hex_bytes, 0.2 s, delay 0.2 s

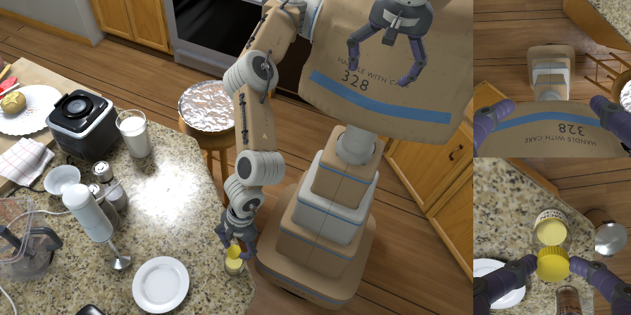R -3 894 359, -8 99 -12, 81 0 -59, 26, tips 0 -21 145, 0 22 145. L 258 464 524, 0 100 0, -90 0 44, 74, tips 0 46 146, 0 -45 147. Camera 1024, 0 81 58, 100 0 0

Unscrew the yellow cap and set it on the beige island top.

7FC7FC7AF7FE80280EE8F8008008008008008008128018577AA7CA7AB695800800800800800800
